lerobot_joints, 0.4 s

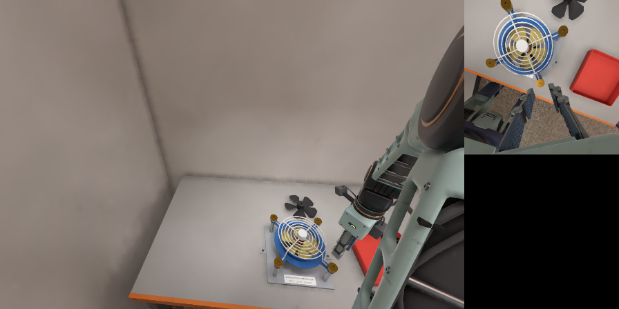R joints 6 12 -22 130 7 39 108, 342 -156 1009, -1 0 -100, 63 -78 0, 37. Torso joints 422. Base. Camera 7 144 1574, 81 9 -59, 11 -99 0
{"j1.pos": 5.9, "j2.pos": 12.5, "j3.pos": -22.1, "j4.pos": 130.1, "j5.pos": 6.9, "j6.pos": 38.8, "j7.pos": 108.2, "grip.pos": 27, "t1.pos": 421.9, "forward.pos": 0.0, "left.pos": 0.0, "turn_left.pos": 0.0}

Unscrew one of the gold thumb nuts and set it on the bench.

{"j1.pos": -1.4, "j2.pos": 15.7, "j3.pos": -30.4, "j4.pos": 132.7, "j5.pos": 13.2, "j6.pos": 34.7, "j7.pos": 150.1, "grip.pos": 27, "t1.pos": 421.8, "forward.pos": -0.2, "left.pos": 0.1, "turn_left.pos": 0.0}
